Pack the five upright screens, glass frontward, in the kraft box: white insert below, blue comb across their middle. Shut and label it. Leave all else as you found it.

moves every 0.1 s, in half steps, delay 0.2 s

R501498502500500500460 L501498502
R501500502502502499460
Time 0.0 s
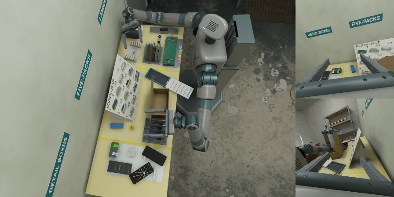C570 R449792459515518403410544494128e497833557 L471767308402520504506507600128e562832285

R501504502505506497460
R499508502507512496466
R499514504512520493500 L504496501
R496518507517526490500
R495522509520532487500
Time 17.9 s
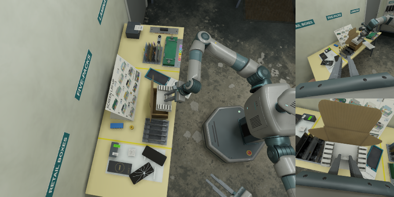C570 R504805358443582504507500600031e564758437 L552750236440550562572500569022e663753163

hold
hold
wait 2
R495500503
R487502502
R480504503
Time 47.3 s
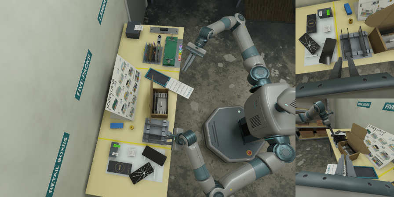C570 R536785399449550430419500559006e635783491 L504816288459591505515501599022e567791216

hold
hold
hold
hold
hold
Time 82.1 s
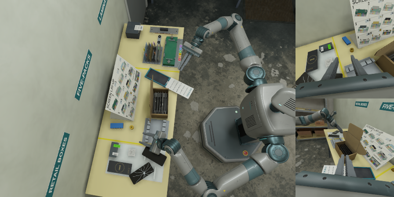C570 R527785401447550431420499561006e628783491 L462811293431567528538500593050e558798214

B557499486
B557498486
B555498486
B551499487
B545499489
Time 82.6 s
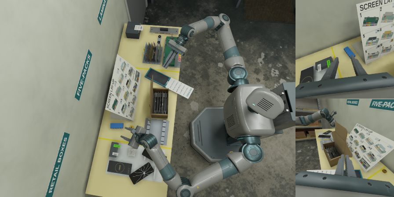C570 R501785407444550434423500564006e607783493 L431811303433567531542500591050e523798219

B537499491
B529499493
B519500495
hold
hold
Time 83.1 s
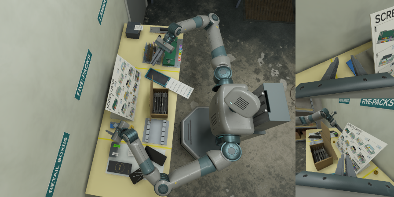C570 R482785414442550436426500567006e591783495 L407811312434567534546500589050e496798224

hold
hold
hold
hold
hold
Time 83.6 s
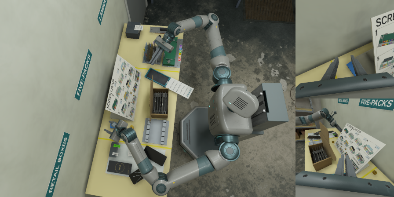C570 R481784414441550436426499568006e590783495 L406810313434567534546500589050e494798225

hold
hold
hold
L504504499500496500500
L506510502500490500500
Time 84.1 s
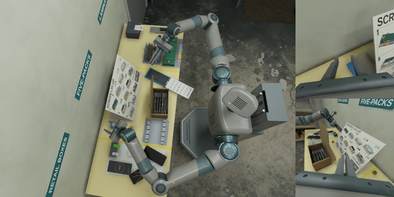C570 R480785414441550436426500568006e589783495 L405811313434567534546500589050e494798225

L511520505500484500500
L514530508500476500500
L516540511500470500500
L520544512500464500500
L520544512501464502500
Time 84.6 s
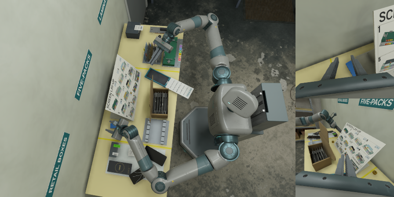C570 R480785414441550436426500568006e589783495 L407815314431567527537500593050e493800227

L518540509501468502500
L514532508500474500500
L511522505500482500500
L508512502500488500500
L506506500
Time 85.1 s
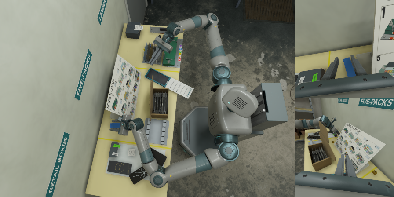C570 R480785414441550436426500568006e589783495 L410823317427567512516500599050e491805234

hold
hold
hold
L502502501
L502508501
L503516503
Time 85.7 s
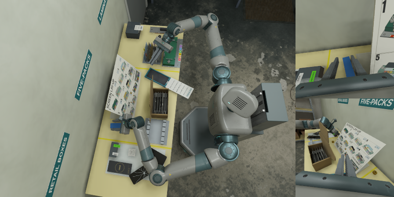C570 R480785414441550436426500568006e589783495 L411825317426567509512500599050e491806236

L503522503500498500500
L505526505
L505528504
L503530503
L504528501
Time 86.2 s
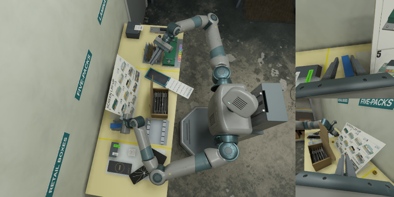C570 R480785414441550436426500568006e589783495 L411829318426567508511500599050e491808237

L502526501
L502520499
L501514498
L501510498
hold
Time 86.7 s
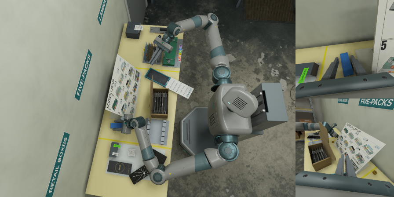C570 R480785414441550436426500568006e589783495 L411835319426567508511500599050e492812237

hold
hold
L502498499500500500478
hold
hold
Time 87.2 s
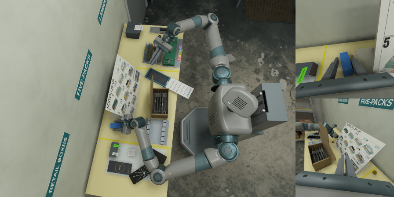C570 R480785414441550436426500568006e589783495 L411836319426567508511500599050e492813237

L502498499
L503494497
L502488492
L501476488500500500490
L504464480
L509452469
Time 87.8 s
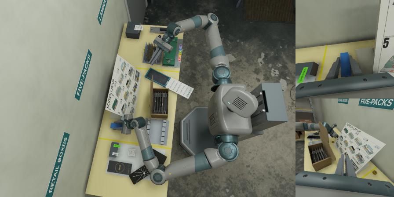C570 R480785414441550436426500568006e589783495 L411835318426567508511500599036e492812237

L517444455500498500500
L528444437
L539446422500496500500
L550450406
L556452397500496500500e539478407
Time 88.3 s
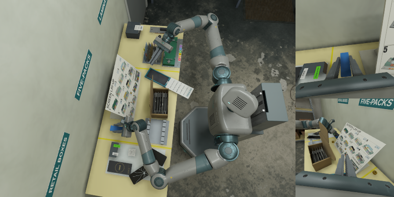C570 R480785414441550436426500568006e589783495 L414826310426567507510500599035e493808231

L562456393500496500500e543474406
L563456389500496500500
L561460395500496500500
L557462404501496498500
L548470420
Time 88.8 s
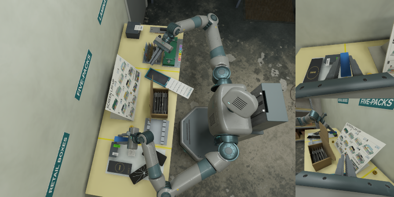C570 R480785414441550436426500568006e589783495 L425816289426567506508500600035e501803213

L536476438
L524484459500498500500
L513490477
hold
hold
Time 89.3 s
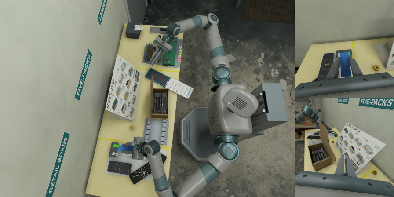C570 R480785414441550436426500568006e589783495 L433811276426567505506500600035e510800200

hold
hold
B494498500
B483493499
B470489499
B459485498
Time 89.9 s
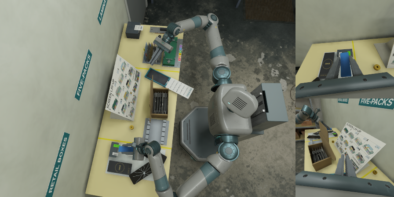C570 R481785414441550436426500568006e590783495 L435812275426567505506500600035e511800199

B450482497
B445479497
B442478498
B441478498
B443479497
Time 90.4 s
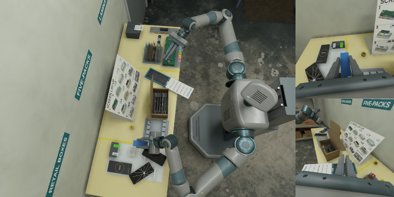C570 R509784424441550437427499568006e615783503 L461811285426567505507500600035e533800207

B448480497
B455483498
B464486498
B476491499
B488495499
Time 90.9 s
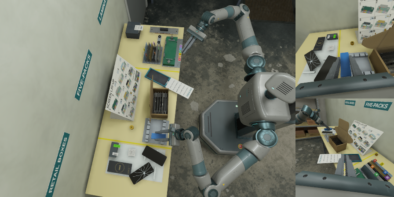C570 R538785434440550437428500569006e646783512 L489810296426567506507500600035e562800218

hold
hold
hold
hold
hold
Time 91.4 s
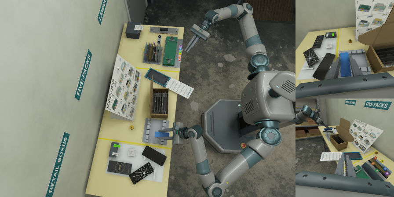C570 R542785436440550437428500569006e653784514 L493811297426567506508500600035e568800220

hold
hold
L502498501
L503494511
L503490526
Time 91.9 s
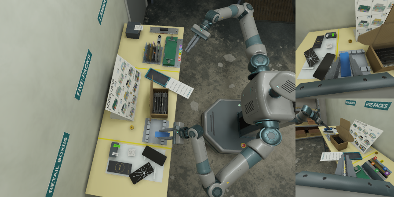C570 R543785436440550437428500569006e653783514 L493811298426567506508500600035e569800220

L505486547500498500500
L506482566
L506476589
L506474604500498500500e438478595
L507478614e440454600
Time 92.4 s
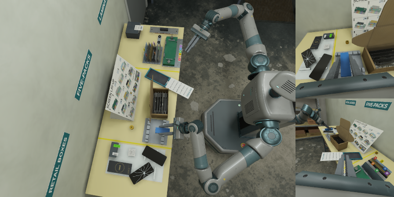C570 R543785436440550437428500569006e653783514 L494809306426567505507500600035e564799226

L506486618e448438595
Re498498499 L501494619e454438595
L500504618502500501500e458452596
L495512619e463458600
L494516617502498501500e467468601
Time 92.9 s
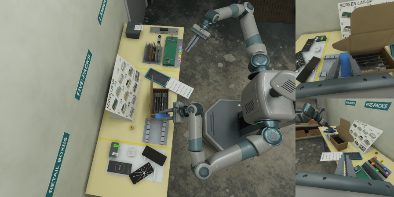C570 R543785436440550437428500569006e654782514 L494806330426567504506500600035e552790245

Re498498499 L495516607e473480601
L497516593
L497512570
L498506549
L500504529
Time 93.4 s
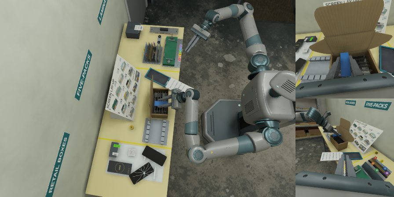C570 R543785436440550437428500569006e653783514 L493810352426567504505500600035e546784266

L502502515
L500500506
hold
hold
hold
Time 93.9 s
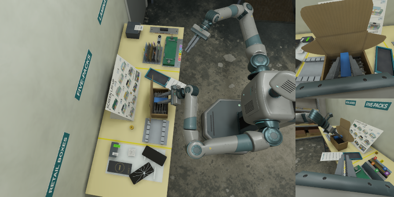C570 R543785436440550437428500569006e653783514 L492811358426567504505499600035e544784272

hold
L498502499498500493500
L496508499498500487500
L492512500498500479500
L492516500498500477500
L492516500499500481500
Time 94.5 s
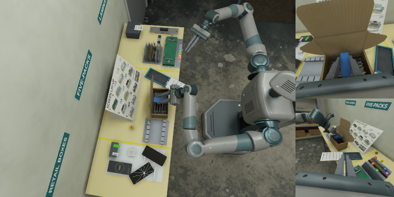C570 R543785436440550437428500569006e653783514 L492812358429570503505500600035e544784273

L496516499
L499514498
L501512498501500498500
L501508498
L501506498
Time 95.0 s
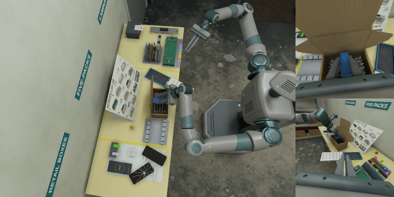C570 R543785436440550437428500569006e653783514 L490815358436577503505500600035e544785275

L501506498
hold
L501504498
L501504498
hold
